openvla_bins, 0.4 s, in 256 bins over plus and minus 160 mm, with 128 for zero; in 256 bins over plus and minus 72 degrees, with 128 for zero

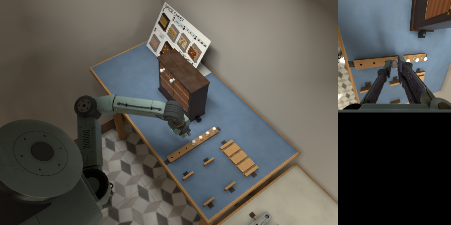R 73 97 1435, 24 41 88, 78 -62 8, 15. Base. Camera 1339, 0 -58 -82

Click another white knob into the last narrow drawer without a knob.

108 75 124 160 164 102 1 128 128 128
